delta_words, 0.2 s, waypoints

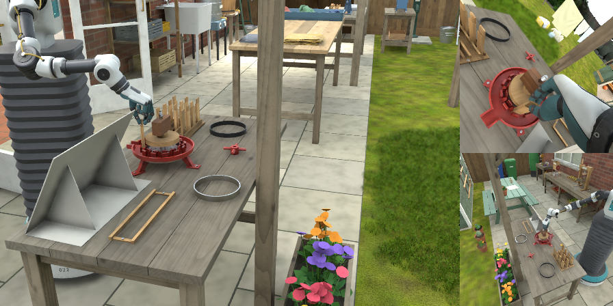R -326 566 1605, 1 100 1, 99 -1 14, 2, tips 15 36 125, 24 52 126, 6 55 125, -10 42 57, -22 41 52. Base. Camera 1509, 0 40 92, 100 1 0

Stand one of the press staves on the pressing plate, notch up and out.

R down 1 open 2t500498500i500502500m500503500r500499500l500500500 B500500500
